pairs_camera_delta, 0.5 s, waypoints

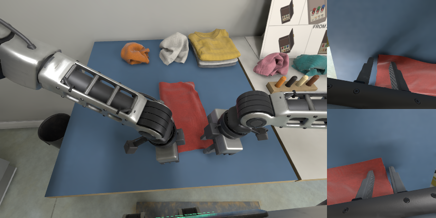R 132 109 497, -25 52 82, 7 85 -52, 33. L 30 123 486, 24 49 84, -8 -85 52, 36. Base. Head -5 55. Camera 544, 0 -58 -82

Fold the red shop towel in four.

R: position x=+0 y=-3 z=+6 rotation rx=+0.1 ry=+0.0 rz=+0.0 grip=-10 | L: position x=+0 y=-4 z=+4 rotation rx=-0.1 ry=+0.0 rz=+0.0 grip=-15 | base forward=+0 left=+0 turn_left=+0.0
